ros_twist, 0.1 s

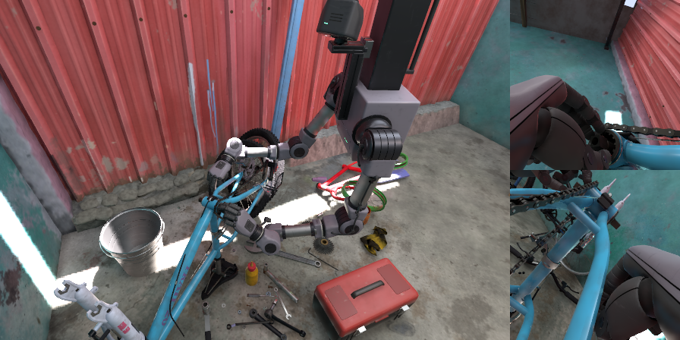R 597 15 446, 26 34 -90, 38 82 42, 0, tips 14 39 123, 21 49 125, 5 49 124, -11 41 60, -27 38 55. L 545 213 543, 89 -46 0, -13 -24 -96, 21, tips 15 -29 124, 22 -64 125, 5 -65 125, -11 -40 66, -27 -37 60. Base. Camera 444 940 1335, -2 -77 -64, -100 1 1

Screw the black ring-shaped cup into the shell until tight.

right_twist: {linear: {x: 0.000, y: 0.000, z: 0.000}, angular: {x: 0.00, y: 0.00, z: 0.00}}
right_gripper: {position: 0.001}
right_thumb: {thumb_x: 0.000, thumb_y: 0.000, thumb_z: 0.000}
right_index: {index_x: 0.000, index_y: 0.000, index_z: 0.000}
right_middle: {middle_x: 0.000, middle_y: 0.000, middle_z: 0.000}
right_ring: {ring_x: 0.000, ring_y: 0.000, ring_z: 0.000}
right_little: {little_x: 0.000, little_y: 0.000, little_z: 0.000}
left_twist: {linear: {x: 0.001, y: 0.004, z: -0.003}, angular: {x: -0.45, y: 0.20, z: 0.01}}
left_gripper: {position: 0.021}
left_thumb: {thumb_x: 0.000, thumb_y: 0.000, thumb_z: 0.000}
left_index: {index_x: 0.000, index_y: 0.000, index_z: 0.000}
left_middle: {middle_x: 0.000, middle_y: 0.000, middle_z: 0.000}
left_ring: {ring_x: 0.000, ring_y: 0.000, ring_z: 0.000}
left_little: {little_x: 0.000, little_y: 0.000, little_z: 0.000}
cmd_vel: {linear: {x: 0.000, y: 0.000}, angular: {z: 0.00}}
